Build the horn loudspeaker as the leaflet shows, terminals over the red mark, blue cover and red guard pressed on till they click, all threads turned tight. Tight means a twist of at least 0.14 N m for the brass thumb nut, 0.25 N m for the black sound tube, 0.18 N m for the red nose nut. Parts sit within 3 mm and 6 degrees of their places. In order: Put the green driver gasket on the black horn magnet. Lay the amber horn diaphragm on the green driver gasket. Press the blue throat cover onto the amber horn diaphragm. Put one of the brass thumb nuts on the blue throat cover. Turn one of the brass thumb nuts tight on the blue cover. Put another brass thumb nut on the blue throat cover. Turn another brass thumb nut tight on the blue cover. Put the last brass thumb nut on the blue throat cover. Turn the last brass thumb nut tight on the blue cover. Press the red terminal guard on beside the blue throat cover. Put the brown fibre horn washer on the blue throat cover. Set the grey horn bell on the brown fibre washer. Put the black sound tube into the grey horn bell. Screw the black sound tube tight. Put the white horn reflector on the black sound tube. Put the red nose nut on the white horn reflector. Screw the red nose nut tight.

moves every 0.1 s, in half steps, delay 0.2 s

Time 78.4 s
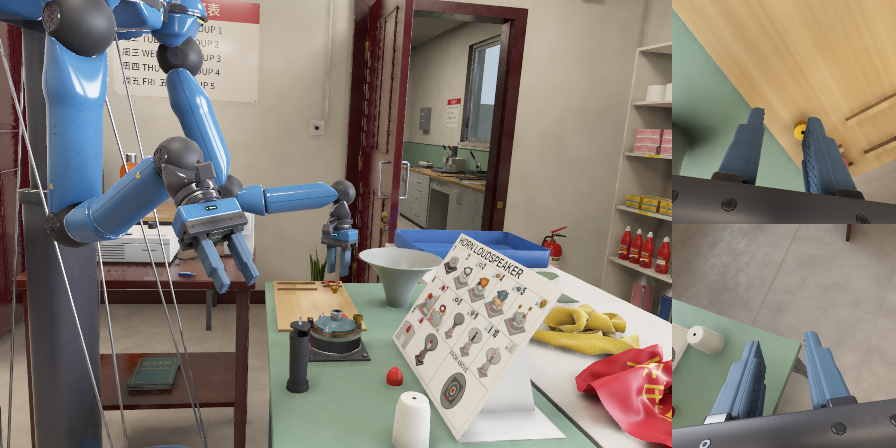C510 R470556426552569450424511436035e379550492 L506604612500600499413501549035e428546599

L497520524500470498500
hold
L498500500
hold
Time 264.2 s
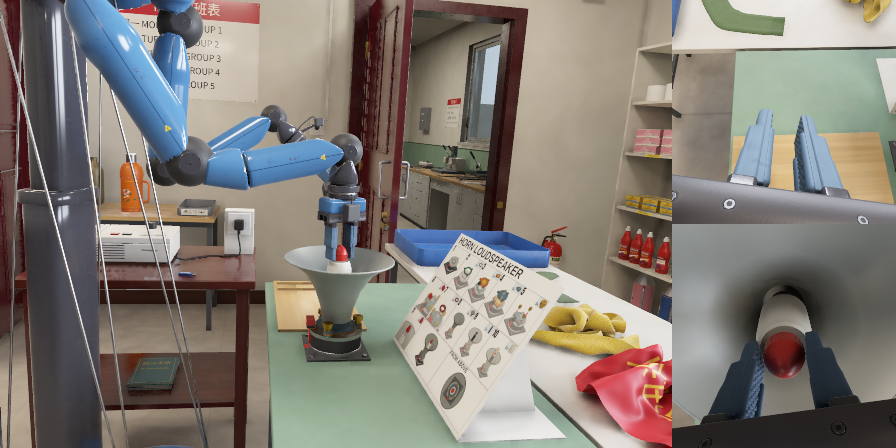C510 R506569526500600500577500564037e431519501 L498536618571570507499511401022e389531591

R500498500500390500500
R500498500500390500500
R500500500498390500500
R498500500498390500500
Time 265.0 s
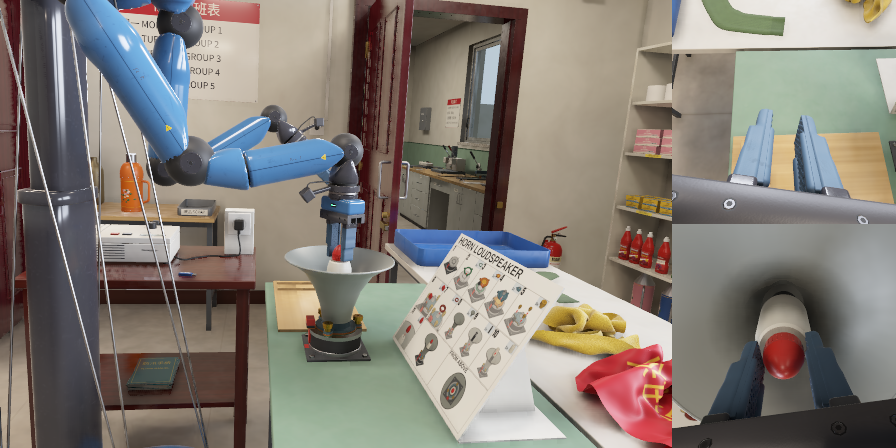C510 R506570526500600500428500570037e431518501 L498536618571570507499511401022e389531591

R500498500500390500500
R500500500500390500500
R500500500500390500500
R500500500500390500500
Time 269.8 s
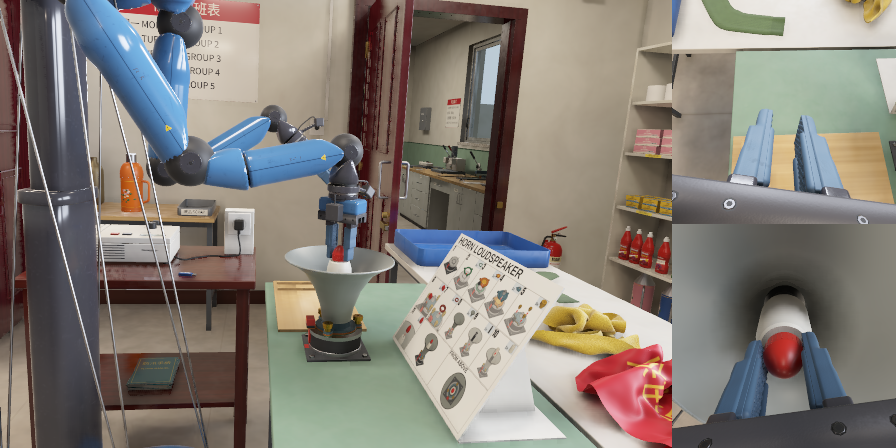C510 R506570526500600500582500442032e431518501 L498536618571570507499510401022e389531591

hold
hold
hold
hold
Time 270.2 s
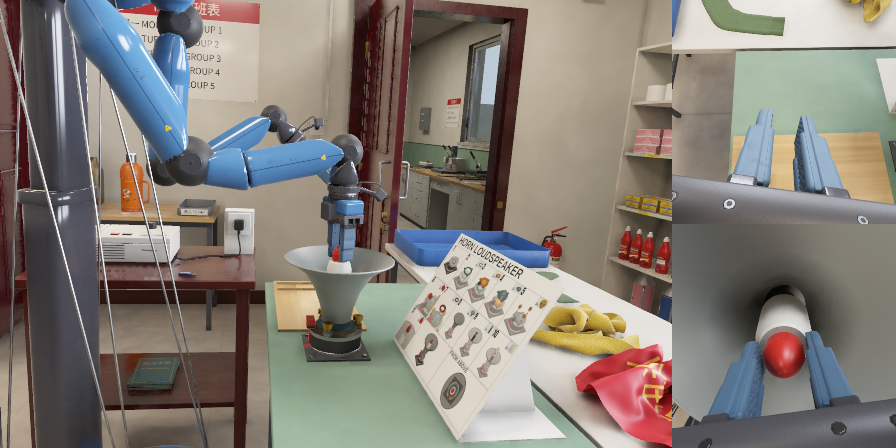C510 R506570526500600500554500416038e431519501 L498536618571570507499511401022e389531591

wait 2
R500498500500454500500
R500498500500408500500
R500500500500392500500
R498500500500390500500
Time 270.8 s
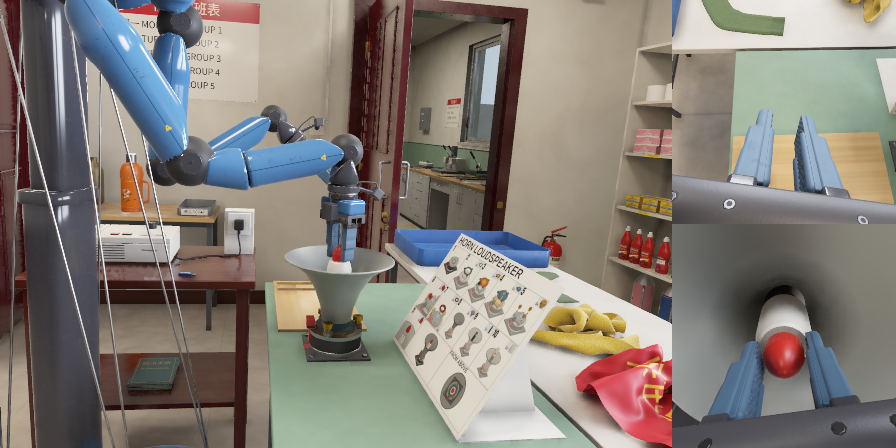C510 R507570526500600500572500431038e431518501 L498536618571570507499511401022e389531591

R498500500500390500500
R500500500500390500500
R500500500500390500500
R500498500500390500500
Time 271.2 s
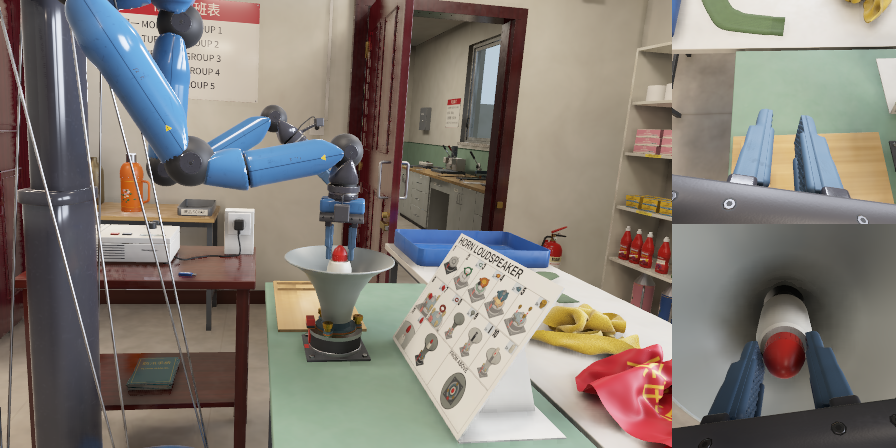C510 R506570526500600500600500507038e431519501 L498536618571570507499511401022e389531591

R498498500500390500500
R500500500500390500500
R500500500500390500500
R500498500500390500500
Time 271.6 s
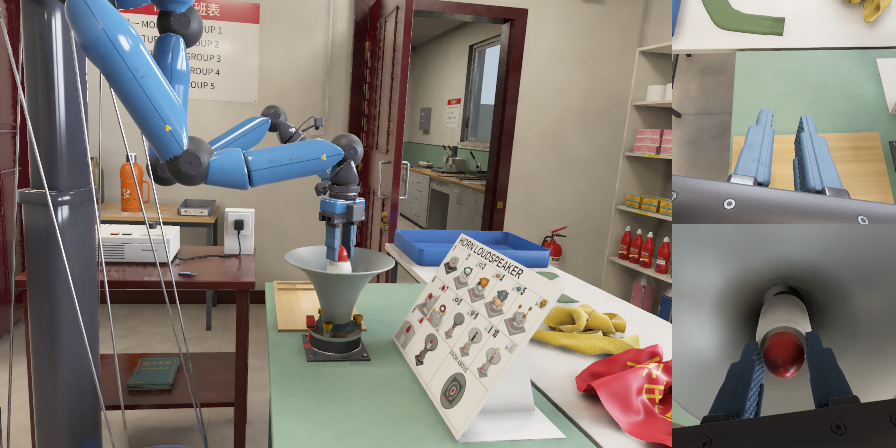C510 R506570526500600500561500579038e431518501 L498536618571570507499511401022e389531591

R498500500500390500500
R500500500500390500500
R500500500500390500500
R500500500500390500500
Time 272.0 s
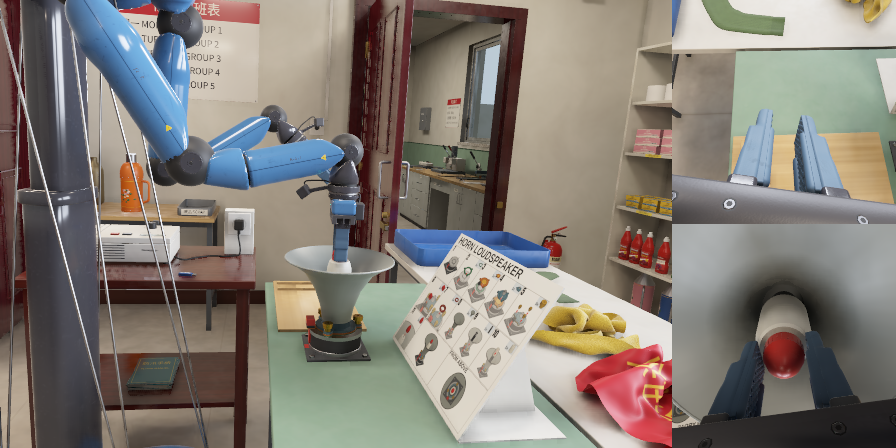C510 R506570526500600500483500598038e431518501 L498536618571570507499511401022e389531591

R498500498500390500500
R500498498500390500500
R500498500500390500500
R500500500500390500500
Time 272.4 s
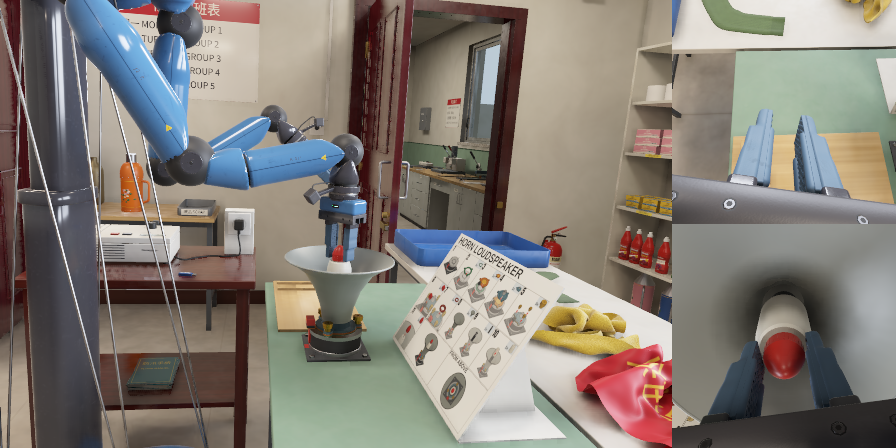C510 R506570526499600500415500553038e431518501 L498536618571570507499511401022e389531591

R500500500500390500500
R500500500500390498500
R500500500500390498500
R498500500500390500500
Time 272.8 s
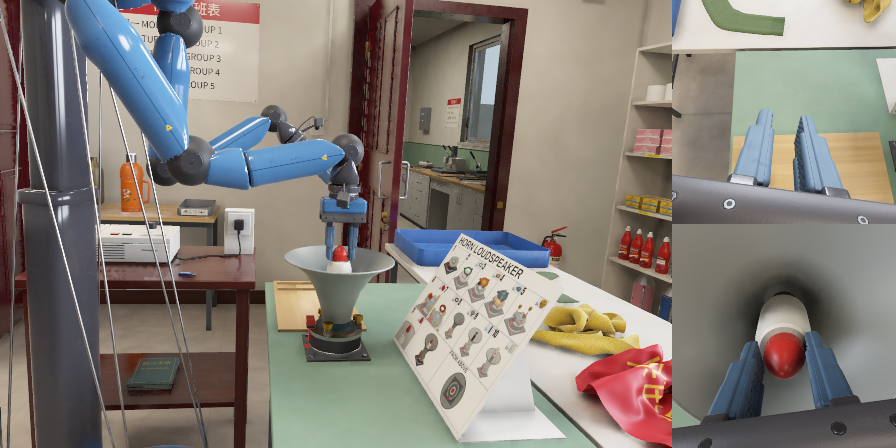C510 R507570526500600500407500463038e431518501 L498536618571570507499511401022e389531591

R500498500498390500500
R500498500500390500500
R500500500500390500500
R500500500500398500500
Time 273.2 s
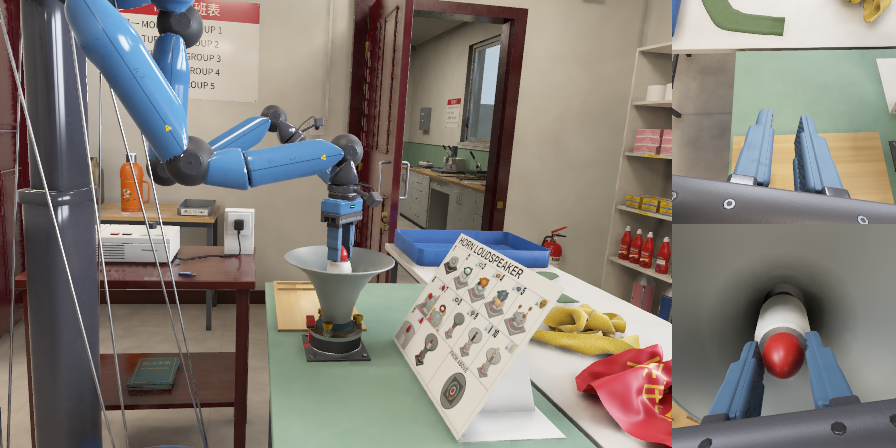C510 R506570526500600499456500410038e431518501 L498536618571570507499511401022e389531591

R500500500500436500500
hold
hold
R498498500500500500492
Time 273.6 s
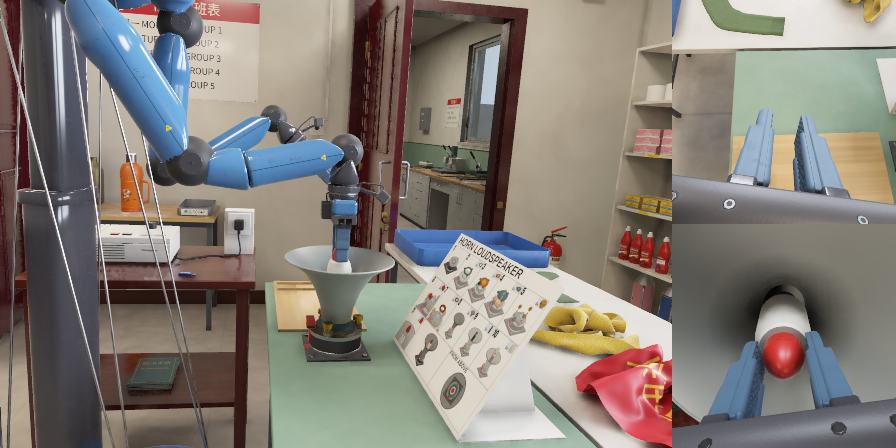C510 R507570526500600500514500401038e431518501 L498536618571570507499511401022e389531591

hold
R500500500
hold
hold
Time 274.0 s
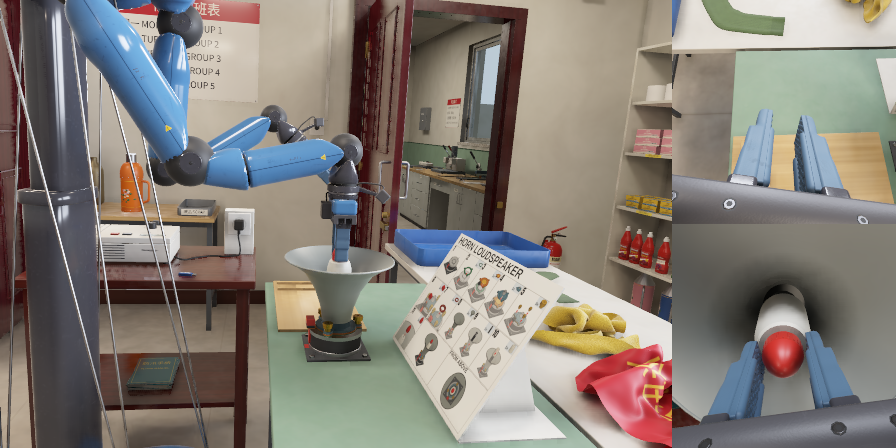C510 R506570526500600500514500401038e431519501 L498536618571570507499511401022e389531591

hold
R500500500500508500500
R500500500500546500500
R500500500500588500500
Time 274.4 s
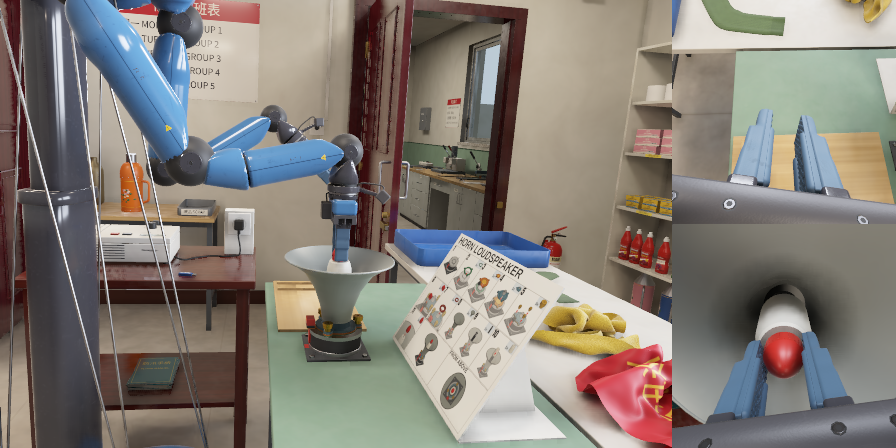C510 R506570526500600500513500401032e431518501 L498536618571570507499511401022e389531591

R500500500500608500500
R500500500500610500500
R500500500500610500500
R500500500500610500500
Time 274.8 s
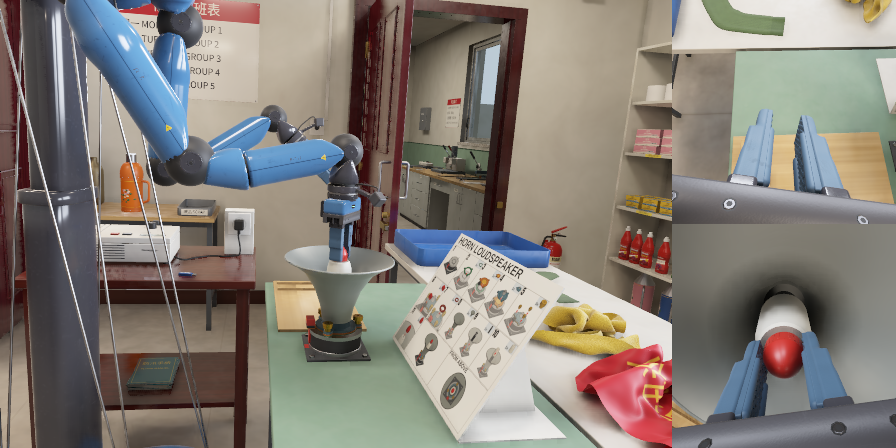C510 R506570526500600500450500413032e431518501 L498536618571570507499511401022e389531591

R500500500500610500500
R500500500500610500500
R500500500500610500500
R500500500500610500500
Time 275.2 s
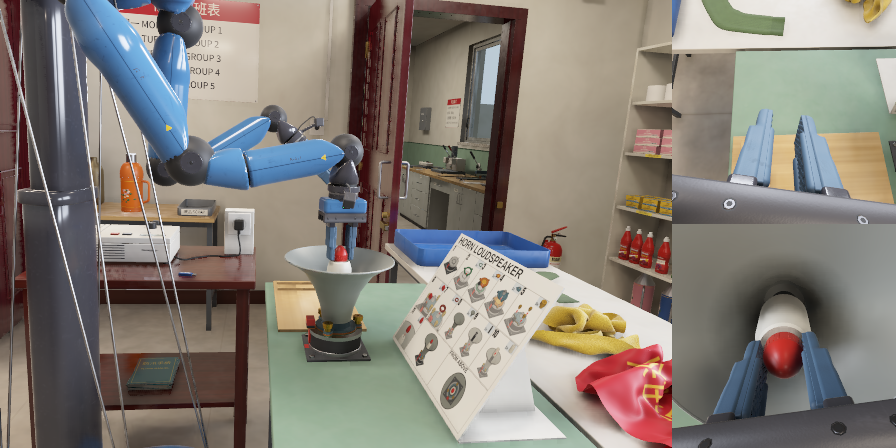C510 R506570526500600500402500478032e431518501 L498536618571570507499511401022e389531591

R500500500500610500500
R500500500500610500500
R500500500500610500500
R500500500500610500500
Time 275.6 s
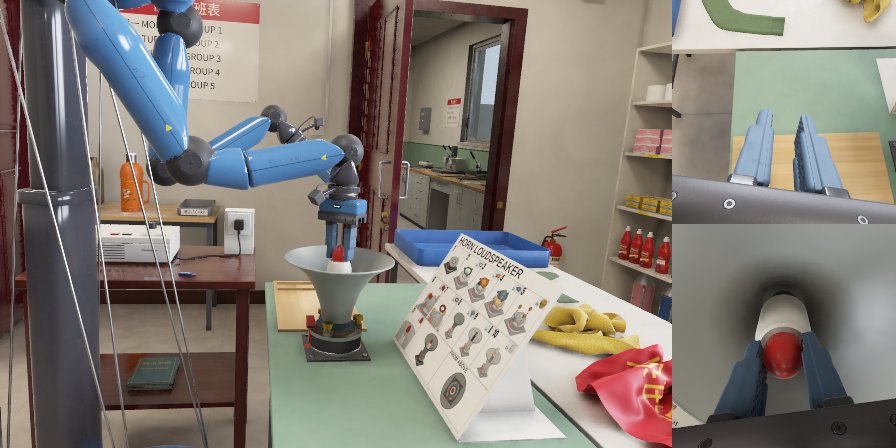C510 R506570526500600500418500558032e431518501 L498536618571570507499511401022e389531591

R500500500500610500500
R500500500500610500500
R500500500500610500500
R500500500500610500500
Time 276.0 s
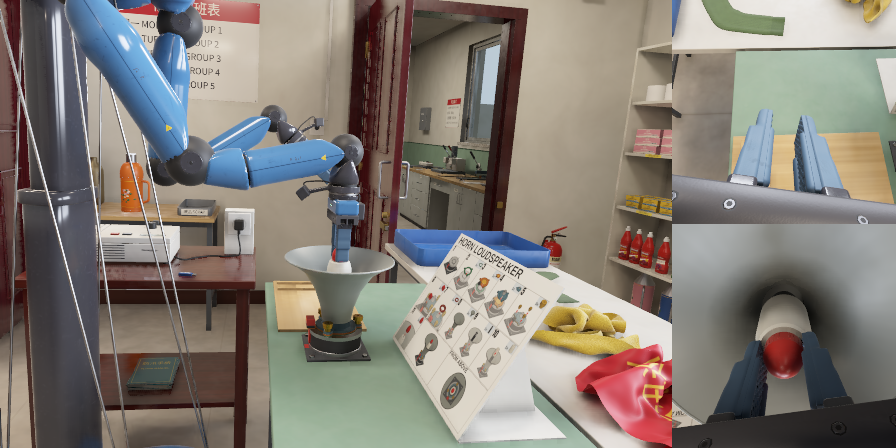C510 R506570526500600500499500600032e431518501 L498536618571570507499511401022e389531591

R500500500500612500500
R500500500500612500500
R500500500500610500500
R500500500500610500500
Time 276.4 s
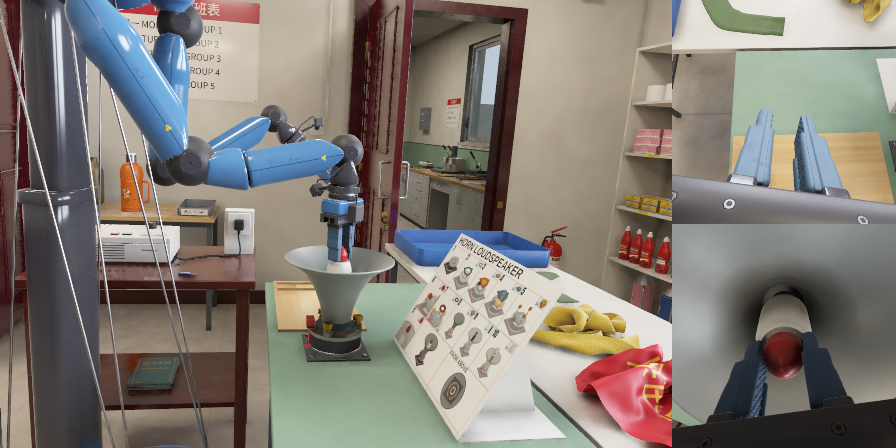C510 R506570526500600500566500575032e431518501 L498536618571570507499511401022e389531591

R500500500500610500500
R500500500500610500500
R500500500500610500500
R500500500500610500500
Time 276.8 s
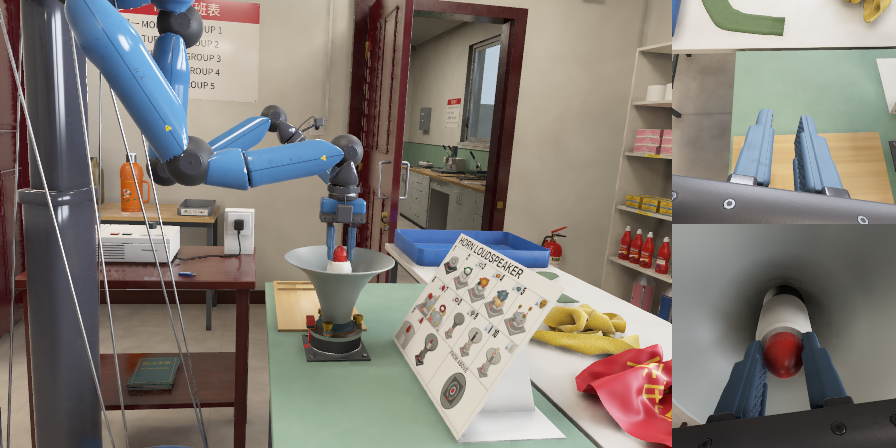C510 R506570526500600500600500491032e431518501 L498536618571570507499511401022e389531591

R500500500500610500500
R500498500500602500506
R500498500500564500500
hold
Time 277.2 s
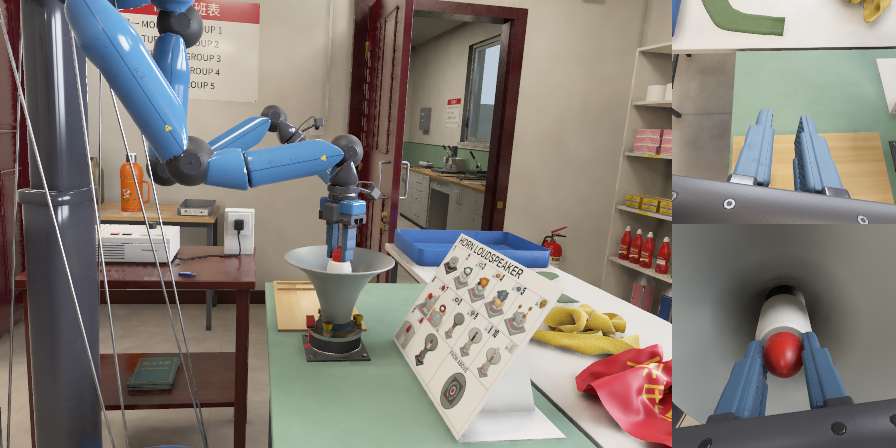C510 R506570526500600500568500427032e431518501 L498536618571570507499511401022e389531591

hold
hold
hold
R500500500500458500500
R500500500500416500500
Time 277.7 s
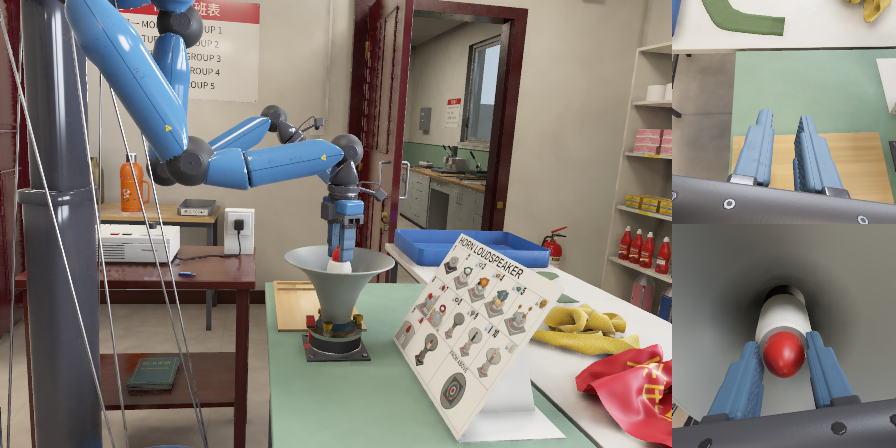C510 R506570526500600500554500416038e431518501 L498536618571570507499511401022e389531591

R500500500500400500500
R500500500500400500500
R498500500500400500500
R498500500500400500500
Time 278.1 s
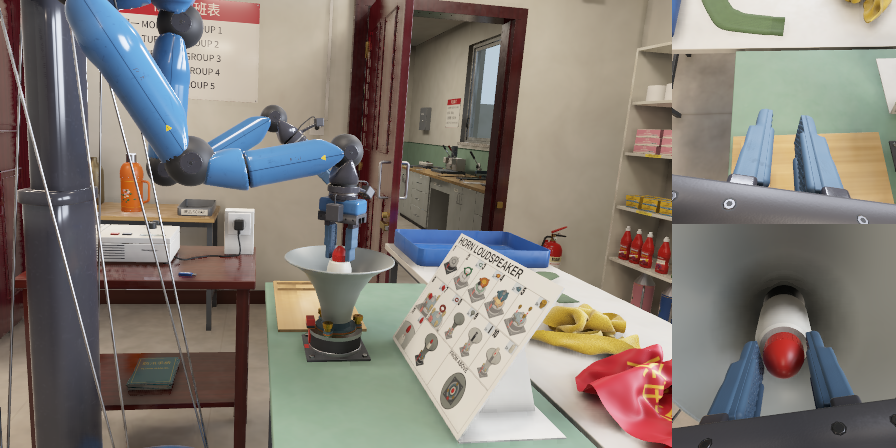C510 R507570526500600500592500461038e431518501 L498536618571570507499511401022e389531591

R500500500500400500500
R500498500500400500500
R500498500500400500500
R500500500500400500500
